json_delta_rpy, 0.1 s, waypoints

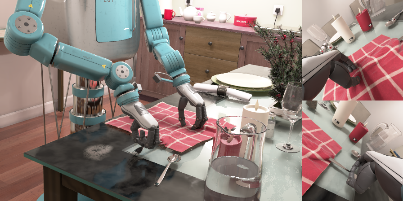R 465 -250 10, 0 0 -100, 99 -13 0, 0, tips 18 37 106, 20 51 108, 6 44 67. L 466 -1 14, 1 -11 -99, -100 -1 -1, 25, tips 16 -28 123, 21 -67 124, 5 -68 124. Base. Camera 1064 -1104 490, -54 79 -30, 81 58 6

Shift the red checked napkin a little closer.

{"right": {"position": {"x": 1.2, "y": -10.0, "z": 0.0}, "rotation": {"roll": -0.2, "pitch": 0.0, "yaw": -0.1}, "thumb": {"thumb_x": 0.7, "thumb_y": 2.7, "thumb_z": -2.4}, "index": {"index_x": 0.2, "index_y": -3.8, "index_z": -2.5}, "middle": {"middle_x": 0.0, "middle_y": 0.0, "middle_z": -0.1}}, "left": {"position": {"x": -2.0, "y": 4.1, "z": -6.6}, "rotation": {"roll": 1.0, "pitch": 0.9, "yaw": 0.1}, "grip": 0.22, "thumb": {"thumb_x": 0.0, "thumb_y": -2.0, "thumb_z": 0.0}, "index": {"index_x": 0.0, "index_y": 1.0, "index_z": 0.0}, "middle": {"middle_x": -0.4, "middle_y": 0.9, "middle_z": 0.8}}, "base": {"forward": 0.0, "left": -1.0, "turn_left": 0.0}}
